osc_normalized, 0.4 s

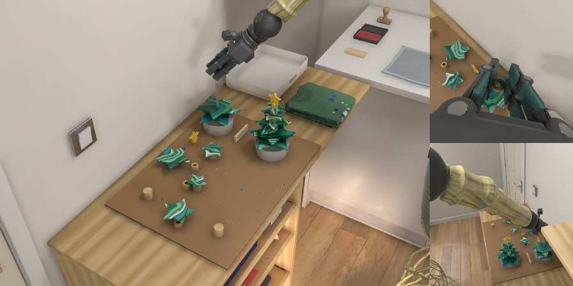R 908 -127 250, 60 36 -71, 51 -86 0, 22. Camera 98 1034 1151, 44 -62 -65, -83 -56 -3

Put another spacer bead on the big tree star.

[0.011, -0.019, -0.061, -0.003, -0.001, -0.016, 0.68]
